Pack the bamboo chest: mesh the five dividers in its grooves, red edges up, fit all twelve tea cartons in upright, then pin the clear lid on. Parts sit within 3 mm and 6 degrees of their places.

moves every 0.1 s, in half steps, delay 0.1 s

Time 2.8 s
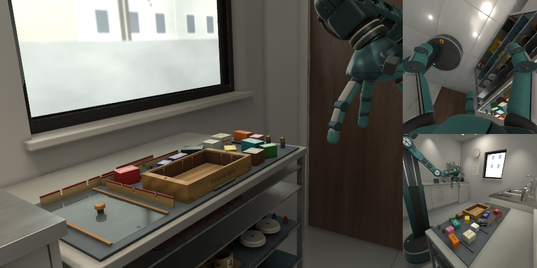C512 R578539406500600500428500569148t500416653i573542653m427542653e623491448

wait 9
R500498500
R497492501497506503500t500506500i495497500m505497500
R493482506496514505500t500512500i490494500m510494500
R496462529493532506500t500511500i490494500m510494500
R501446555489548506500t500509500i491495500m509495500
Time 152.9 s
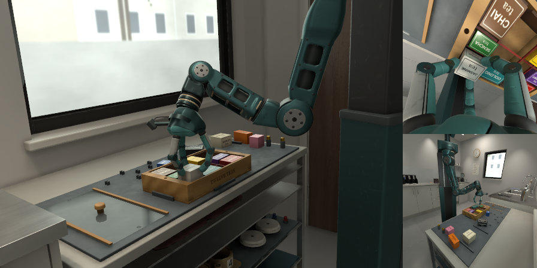C512 R491573472501600501564499577048t500469652i529517652m472516652e559543472

R500504500i486497496m515495495
Ri486497496m515495495
Ri486497496m515495495
Ri486497496m515495495
R500500500i486497496m515495495
R500504500i486497496m515495495
R500508500t500505499i489497497m512496497
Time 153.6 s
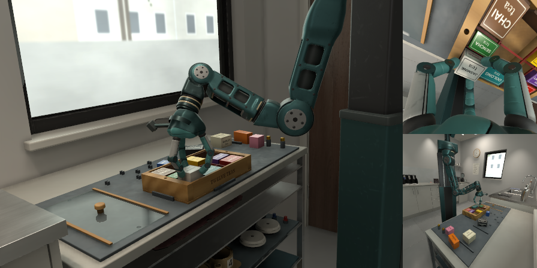C512 R490574472501600501564499577048t500469652i529517652m472516652e560543471

R500510500t500502499i496499499m504499499
R500510500t500499500i501500500m499500500
Rt500499500i501501500
Rt500498500i501501500m499501500
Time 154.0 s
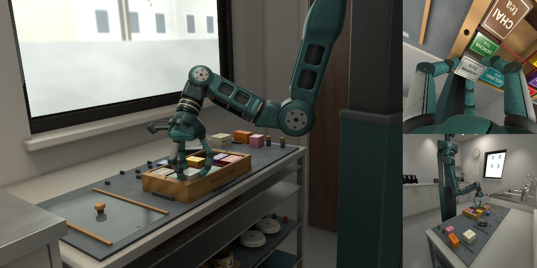C512 R490576472501600501564499577050t500468652i530517652m470517652e560543471

Rt500497500i502501500m498501500
Rt500496500i503502500m497502500
hold
Rt500497500i501501500m499501500
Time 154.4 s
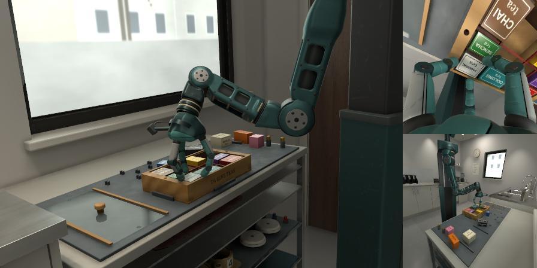C512 R490576472501600501564499577056t500465652i532518652m468518652e561543471

R502496501
R502490505502502501500
R507484519502508501500
R515486540500516500500t500499500
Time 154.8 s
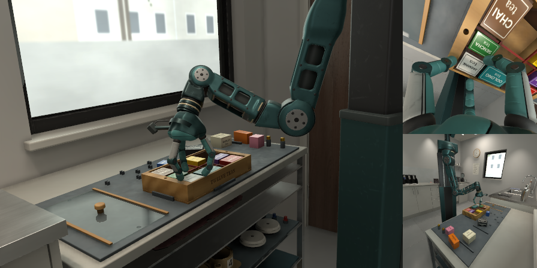C512 R491575472501600501564499577060t500462652i533519652m467519652e561543471

R526490569498526499500t500504500i496498500m504498500
R536496595500536500500t500502500i496498499m504498499
R543498614500544500500t500500501i499500500m501500500
R544500621500548500500t500499500i499500500m501500500
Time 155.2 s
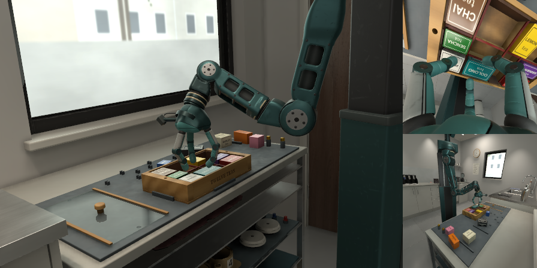C512 R496573486501600501577499564054t500464652i531518652m469518652e564544474

R545502624500550500500t500504499i495497499m505497499
R546502625503550499500t500502500i499500500m501500500
R546500625503548499500t500502500i498499500m503499500
R546500626502548501500t500506499i493496498m507496498
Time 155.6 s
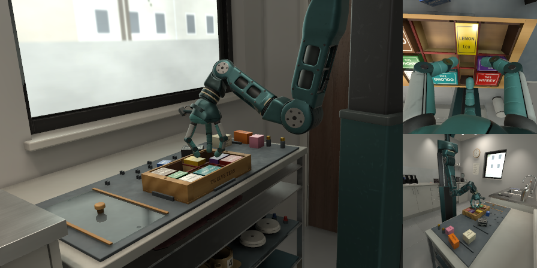C512 R505573512500600499594500533049t500466652i528516651m472516652e566544478

R546500626500548500500t500501500i499500500m501500500
R544500626501550498500t500499501i502501501m498501501
R544500626503550499500t500497501m495503502
R544500626503550499500
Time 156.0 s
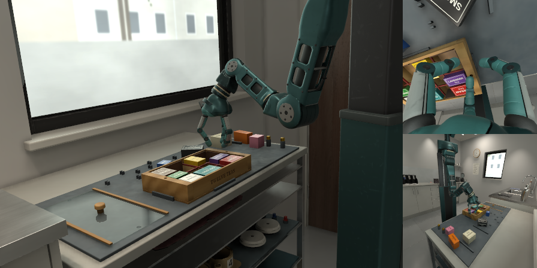C512 R515573538500600499600500498045t500468652i526515651m474515651e566542488

R546500626503548499500
R546500626503548499500
R546500626502548501500
R544498626502550501500
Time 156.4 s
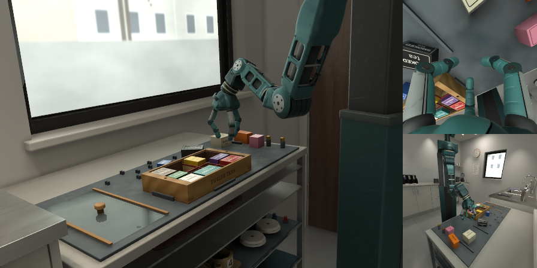C512 R525573565500600499593499463050t500466652i529517652m471517653e565537501

R544498626503550499500
R544498626503548499500
R540500615503544499500
R534498599503538499500
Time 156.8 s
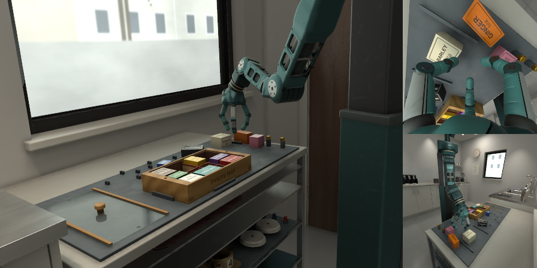C512 R534574591500600498574499433051t500466652i529517652m471517653e565527518

R524498573504528500500
R511498543504516500500
R502500519503508499500
hold
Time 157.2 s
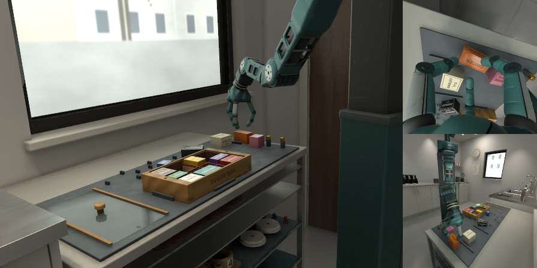C512 R540574607500600499558499418051t500466652i529517652m471517653e565517529

hold
R500500500
hold
hold
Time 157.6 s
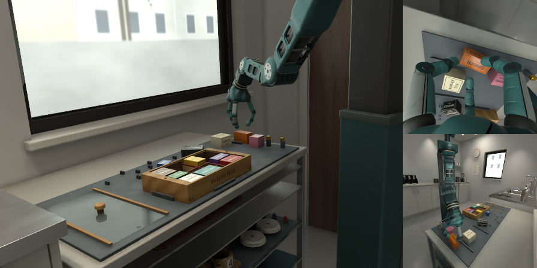C512 R540574608500600500557500418051t500466652i529517652m471517653e565517529

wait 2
R499504502
R501512503
R501526503
R502536501
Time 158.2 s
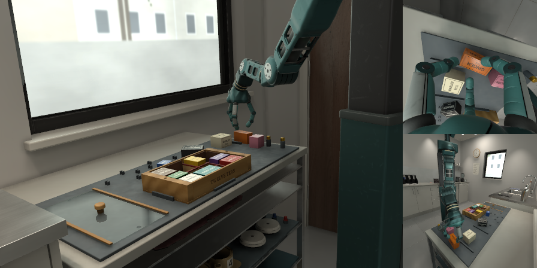C512 R540575608500600500557500418051t500466652i529517652m471517653e565517529

R500530500
R500518500t500503500i498499500m503498500
R500510500t500505500i496498500m505497500
Rt500505500
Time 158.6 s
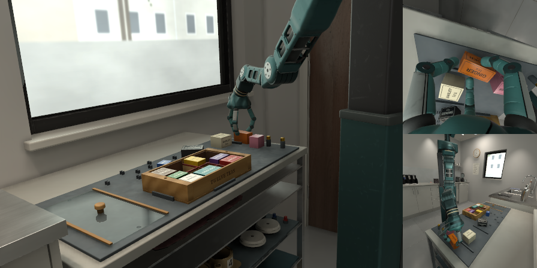C512 R540581608500600500557500418048t500468652i528516652m472516653e565516530

R500502500t500505500i496498500m505497500
Rt500504500i496498500
Rt500503499i496497499m505497498
Rt500506498i491495497m509495496
Rt500507497i491495496m510494495
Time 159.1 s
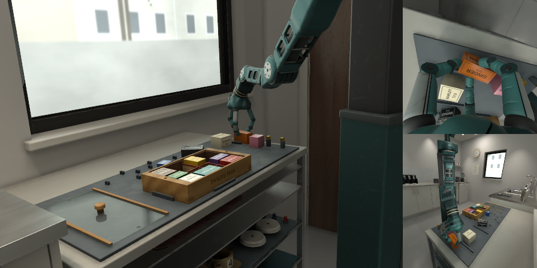C512 R540581608500600500557500418039t500473653i524514653m476514653e565516530

Rm509495496
R500498500
R500494500
R500486500
